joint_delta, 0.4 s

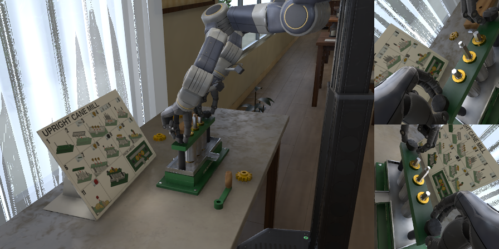R joints 37 66 -116 116 23 -61 66, 371 -18 174, 0 0 -100, 82 57 0, 32, tips 14 23 124, 24 69 125, 6 70 125, -9 40 62, -21 39 56. L joints -34 82 120 105 -42 -87 -131, 431 209 174, 1 0 -100, -71 70 0, 32, tips 16 -22 124, 23 -70 125, 6 -69 125, -10 -40 63, -21 -39 57. Torso joints 679. Base. Camera 241 1200 622, 15 -91 -37, -99 -15 -3

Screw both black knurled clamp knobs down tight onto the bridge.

R477687421445729831227480t502518496i499491498m500491498r499500502l500500502 L422559584591632698654488t500486497i500505499m501506499r500500501l500500501 B500500500
